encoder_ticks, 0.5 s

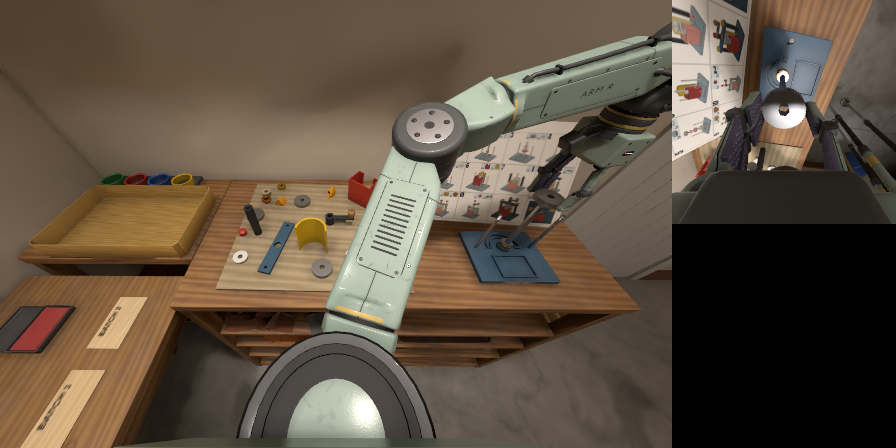R joints 17 111 84 64 -108 -105 -4, 603 -468 1019, -1 1 -100, -99 -17 1, 54. Torso joints 611. Base. Head 0 49. Camera 234 0 1338, 66 0 -75, 0 -100 0
2238,3316,3001,2774,824,854,2003,54,611,0,0,2048,2049,2601

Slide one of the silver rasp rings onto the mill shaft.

2233,3309,3011,2789,829,874,1997,45,611,0,0,2048,2049,2600
